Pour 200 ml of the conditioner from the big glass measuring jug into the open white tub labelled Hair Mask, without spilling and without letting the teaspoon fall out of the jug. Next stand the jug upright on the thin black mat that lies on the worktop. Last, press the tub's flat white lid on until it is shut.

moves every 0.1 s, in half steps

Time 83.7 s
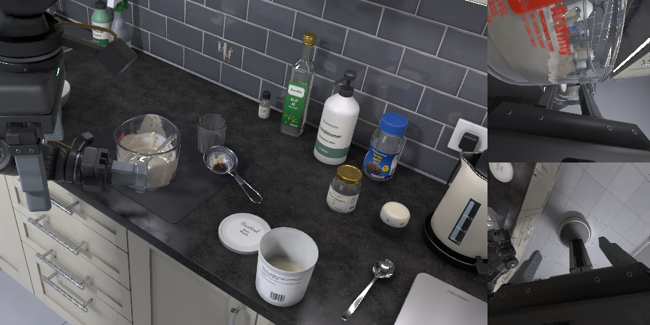C537 R456589354500600500517500402110e425506291 L466675457599512504513409460040e367628491

L500506497507500498540
L498502496506500500540
L497498497506500500540
L499498499506500500540
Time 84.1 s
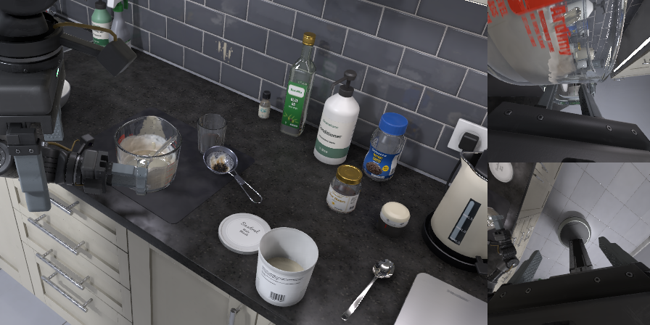C537 R456589354500600500517500402110e425506291 L466676456599512504513409459040e367629490

L499498499506500500540
L499498499504500501540
L499496499503500500540
L499498499503500500540
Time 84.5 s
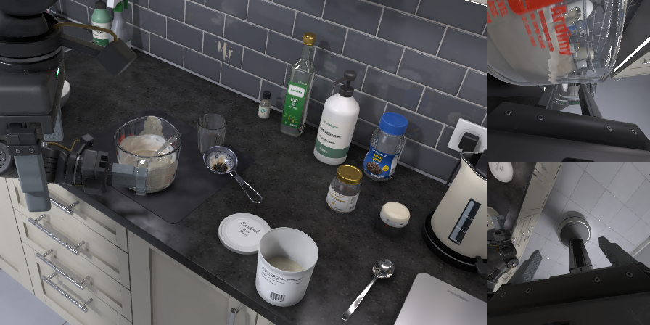C537 R456589354500600500517500402110e425506291 L466676456599512504512409459040e367629490

L499498499504498501540
L499498499504500501540
L497498500503500500540
L497496500503500500540
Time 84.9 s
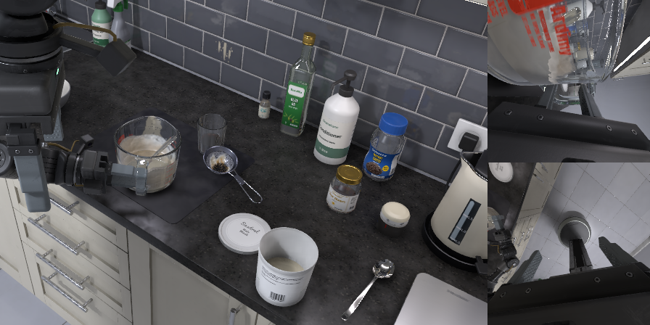C537 R456589354500600500517500402110e425506291 L466676456599511504512409459040e367630490

L500496500504500501540
L500498500504500501540
L500498500504500501540
L499498499503498500540
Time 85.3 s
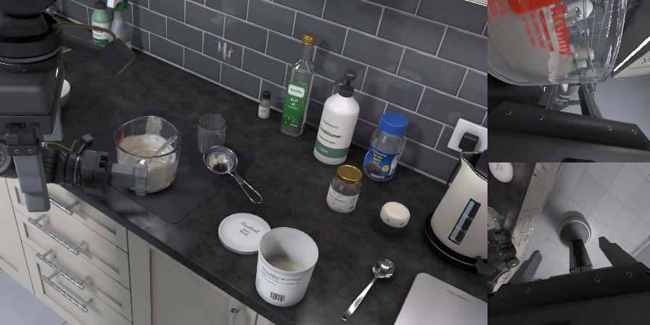C537 R456589354500600500517500402110e425506291 L466676456599512504512410459040e367630490

L499496499503498500540
L499496499504500501540
L499498499504500501540
L499498499503500500540
